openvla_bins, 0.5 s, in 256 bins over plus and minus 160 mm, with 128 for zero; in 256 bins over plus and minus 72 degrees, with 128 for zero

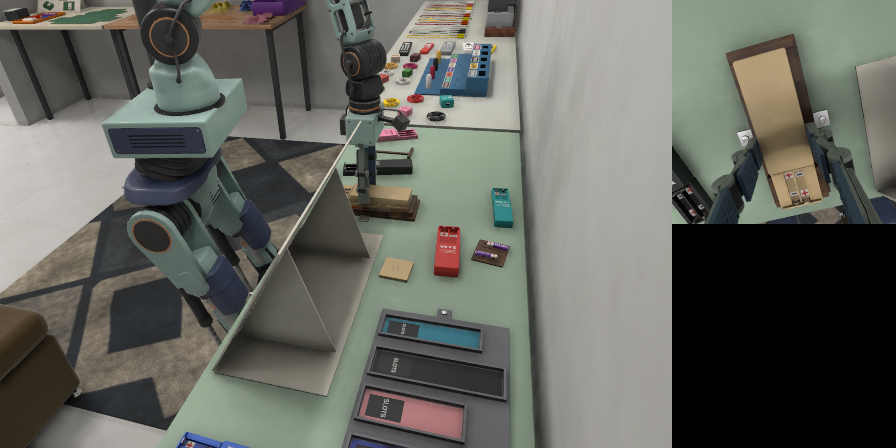R 70 -83 1071, 6 82 56, -28 56 -78, 53. Base. Camera 588, -6 -83 -56

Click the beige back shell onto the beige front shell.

128 134 133 128 128 128 78 128 128 128
